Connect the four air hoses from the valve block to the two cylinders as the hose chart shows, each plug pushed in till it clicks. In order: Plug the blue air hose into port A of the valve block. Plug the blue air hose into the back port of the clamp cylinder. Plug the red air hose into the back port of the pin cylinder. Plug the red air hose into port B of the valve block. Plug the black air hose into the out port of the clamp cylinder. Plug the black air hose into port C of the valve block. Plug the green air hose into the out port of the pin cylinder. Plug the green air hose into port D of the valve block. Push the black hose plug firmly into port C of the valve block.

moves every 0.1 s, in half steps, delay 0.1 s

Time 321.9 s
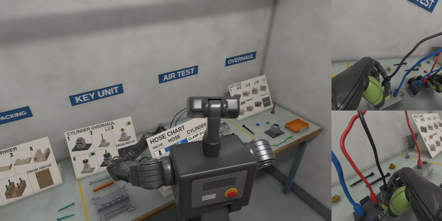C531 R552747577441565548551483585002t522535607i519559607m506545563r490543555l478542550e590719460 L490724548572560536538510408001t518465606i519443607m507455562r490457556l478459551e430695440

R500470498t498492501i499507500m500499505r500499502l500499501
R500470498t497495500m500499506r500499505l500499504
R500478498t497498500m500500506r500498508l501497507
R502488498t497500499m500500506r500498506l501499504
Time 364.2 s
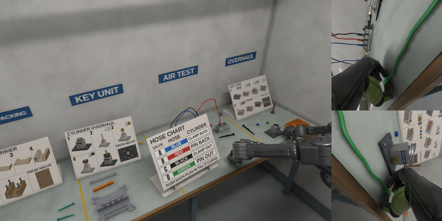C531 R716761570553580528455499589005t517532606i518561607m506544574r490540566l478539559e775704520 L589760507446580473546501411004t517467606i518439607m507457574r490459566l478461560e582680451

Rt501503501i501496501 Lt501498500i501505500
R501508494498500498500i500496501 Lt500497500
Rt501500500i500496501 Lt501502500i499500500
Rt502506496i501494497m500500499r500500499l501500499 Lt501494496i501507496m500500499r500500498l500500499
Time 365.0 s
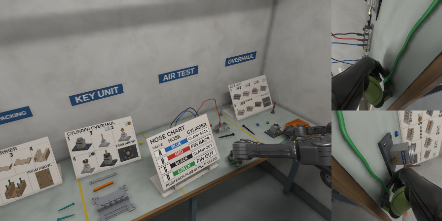C531 R716760570553580528455499589001t517535606i519559607m506544571r490540563l479539556e774704520 L589760507446580473546501411001t517465605i518441606m507457571r490459563l479461557e582680451

Rm500500497l501501498 Lm500500497
Rm500500497r500500497l500501498 Li504520488m500500497r500500497l500500498
Rm500500497r500500497l500500498
R503506494498500502500 L503506493498500498500m500500497r500499497l500500498
R504494489492500511500m500500497r500501498l500501498 L503494493505500487500
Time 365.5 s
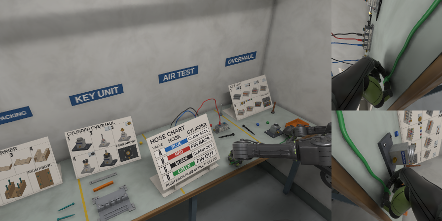C531 R716760570553580528455499589001t517535606i519559607m506544567r491540560l479540554e774704520 L589760507446580473546501411001t517465606i519441607m507457567r490459560l479460554e582680451

R507480485488500522500 L503480494511500476500m500500497r500499498l500499498
R505468485483500536500e555462498 L503468496517500464500e465466447
R503464486477500545500t502517489i503483489m500501498r499501498l500501499 L504466499523500453500t503483489i504516489m500499498r499499498e464462432
R498468489474500550500t501513493i502487492m500501498l500501498 L508470501526500450500t502487492i502513492m500499498l500499499e467468425
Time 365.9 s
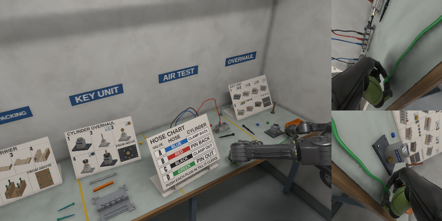C531 R716758568540589521455499589001t517535606i519558608m506544564r491541558l479541552e782700519 L590757507460589479546500411001t517465606i519441608m507457564r490458557l479459552e577676443

R492472488474500552500t502515491i503485490 L511472504526500448500t502490494i502510494
R486472487474500552500t502517490i502483489r500502499 L517472507526500448500t501488493i501512493m500499499r500499499l500499499
R480470486474500550500t503518489i501482487 L521472508526500448500t502487493i497513491
R470470484474500550500t504521487i504480485 L528472511526500450500t504484491i502516489
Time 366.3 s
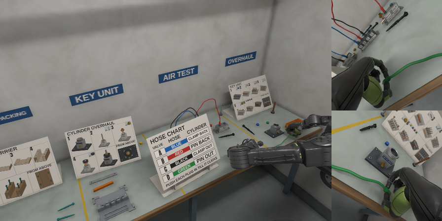C531 R712751564499600500455499589001t516535606i519558608m506545563r490542556l478542550e796689516 L595751509501600500545500411001t517464605i519442608m507455562r490457556l478458551e571670425

R463470479472500552500t504518489i503482487 L537472517526500450500t504483490i503517488
R458468476474500552500i504481486l500500501 L547470521524500448500t504484491
R452466473474500550500t505519488 L551468524526500448500t503486492i502515490
R444464471474500550500t505518490i504482487 L560466527526500448500t503488494i502513492
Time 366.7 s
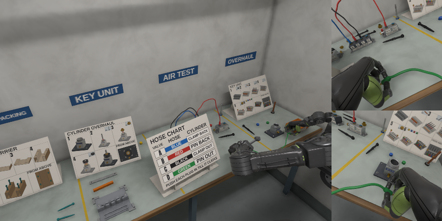C531 R702745559463591482455500589000t516536605i519558608m506545562r490543556l478542550e799686515 L605744514537591518545500411000t517464605i519442607m507455562r490457556l478458550e571671418

R435464466474500550500t504514493i503486490m500501499l500500499 L567466531526500450500t502492496i501509494
R424464459474500550500t502509496i502489493r500501499 L577464537526500450500t502492497i501509495
R420460461477500547500t502507497i502491494 L579464537523498453500t502493497i501508495
R428440484486502532500 L547456529516490468500
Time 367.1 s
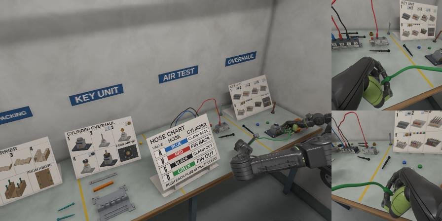C531 R688738553437570468455500589001t517536605i518558608m506546562r490543555l478542550e798689515 L619737521564570532545500410001t517464605i519442607m507455562r490457556l478458550e572677418

R437416511493506515500t502508496m500499501r499499500l501500501 L510448520509482485500e510528488
R443404524497510506500t502510495i502490493e459518525 L485442515505478495500
R442402526499514504500 L473440513504474499500
R439404523502520502500 L467440514502472498500
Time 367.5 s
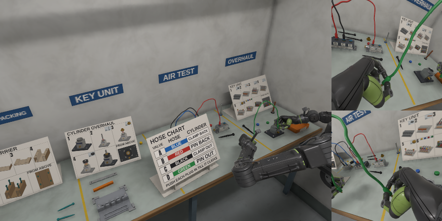C531 R672719554425557467460500592001t518535606i518558607m506545562r489543555l478542550e787696519 L622725528568557546556501417001t518465606i519442607m507455562r490457556l478458550e575684416

R432408514502528502500t501508496i502491494 L463440513502472498500
R424414504502538502500t501510496i502490494 L457442514504470501500
R420422495500546502500t501512494i502488492 L452444516504468501500
R425436486500548502500t501514493i503486491 L455452514502470498500t501491496i502509494
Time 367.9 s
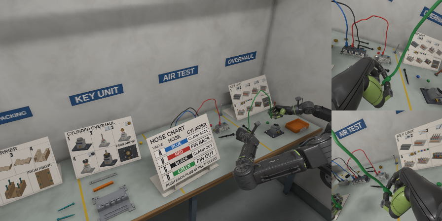C531 R658702557419556482478499597001t518535606i518558607m506545563r489543555l478542550e772704522 L615714531558555559571502429001t518465606i519442607m507455562r490457556l478458550e575684414

R434454482502546502500t502516491i502484488 L459464511502476498500t501492497
R453472481502536502500t504517490i497484488e398516493 L470476507502482500500i501508495
R468484484500526502500t505519489i502481485 L481484505502488500500
R485494491t505518490i504482487 L493492503500494500500t501492496
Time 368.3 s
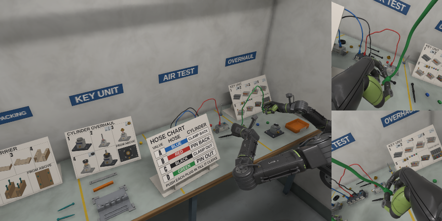C531 R643692555416554510512499599000t516536606i519557607m506545563r489543555l478542550e742711521 L604706534546554571583502444001t518465606i519442607m507455562r490457556l478458550e575685415

R497498495500504500500t503514493i503486490m500501499r500501499 L502496500
Rt502509496i502489493l500500499
Rt501508496i502491494
R502498498
